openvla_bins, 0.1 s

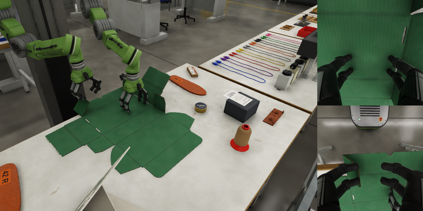R -337 -50 1062, 9 79 60, 70 -48 53, 45, tips 18 -31 131, 18 31 131, -18 30 130, -18 -31 131. L -119 -4 1082, -2 81 58, 70 -41 59, 84, tips 18 49 146, 18 -50 146, -18 -50 146, -18 50 146. Base. Camera 663, 3 -80 -60

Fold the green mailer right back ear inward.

131 132 115 127 130 125 93 128 128 128 128 128 128 128 128 128 128 128 128 128 128 128 128 128 128 169 128 128 128 128 128 128 128 128 128 128 128 128 128 128 128
